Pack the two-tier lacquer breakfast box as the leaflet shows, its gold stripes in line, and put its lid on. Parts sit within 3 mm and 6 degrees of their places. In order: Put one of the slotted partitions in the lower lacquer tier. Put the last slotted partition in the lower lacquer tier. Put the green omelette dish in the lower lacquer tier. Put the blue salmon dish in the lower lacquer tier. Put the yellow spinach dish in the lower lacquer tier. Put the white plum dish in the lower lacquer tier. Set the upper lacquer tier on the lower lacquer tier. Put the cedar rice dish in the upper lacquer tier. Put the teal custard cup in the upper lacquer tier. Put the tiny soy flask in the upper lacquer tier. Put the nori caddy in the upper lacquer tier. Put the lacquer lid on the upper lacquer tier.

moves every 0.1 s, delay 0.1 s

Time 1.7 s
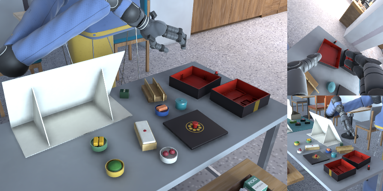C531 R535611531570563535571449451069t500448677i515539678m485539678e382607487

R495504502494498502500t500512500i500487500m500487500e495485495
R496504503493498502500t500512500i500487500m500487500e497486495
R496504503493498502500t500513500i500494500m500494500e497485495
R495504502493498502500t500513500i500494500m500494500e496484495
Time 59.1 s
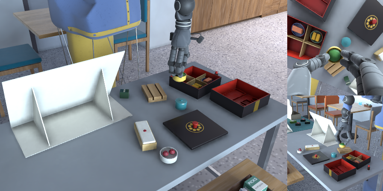C531 R542630515500600494456494410032t500472677i515526678m485526678e447506484

R525506548500487501500e543503515
R526506548500486501500e544504517
R525507547500486500500e541504518
R524507545500487500500e539504519
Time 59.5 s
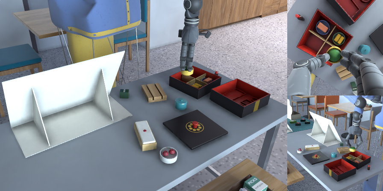C531 R554634536499600493476493403032t500472677i515526678m485526678e468505492

R522505543500488500500
R517503532500491500500
R510502520500494500500
R504500510
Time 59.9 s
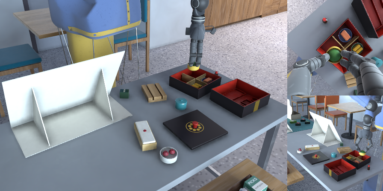C531 R563637554500600493494493400032t500472677i515526678m485526678e484506501

hold
hold
hold
hold
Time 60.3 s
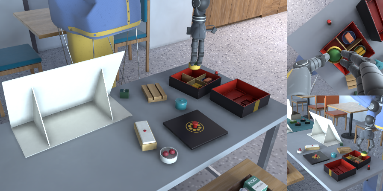C531 R564637556500600493496493400032t500472677i515526678m485526678e486507502

hold
R500499501
R500500501
hold
hold
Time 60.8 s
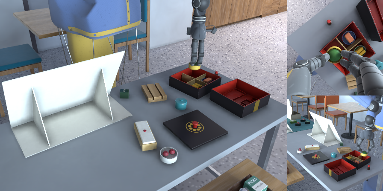C531 R564637556500600493496493400032t500472677i515526678m485526678e486507502

hold
R500505501
R501512501
R501519501
R501522500
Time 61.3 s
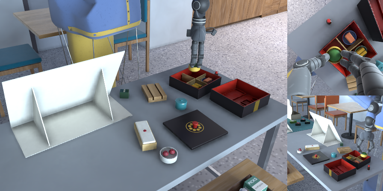C531 R564640556500600493496493400032t500472677i515526678m485526678e487509502

R500521501
R499516502
R499511501
R500507501
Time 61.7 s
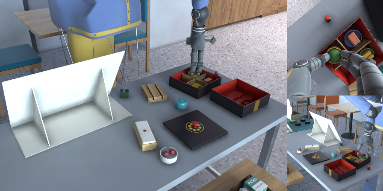C531 R565650556500600493496493400032t500472677i515526678m485526678e489516501

R500502502
R500499502i500492498
Rt500508498i500494499m500494498
Rt500502499i500499500m500498499
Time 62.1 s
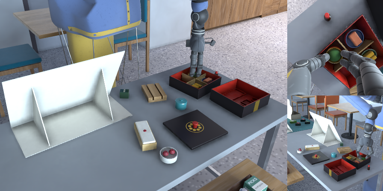C531 R565652556500600493496493400032t500472677i515526678m485526678e489517501

Rt500499500i500502500m500502500
Rt500498500
Ri500502500m500502500
Rt500498500
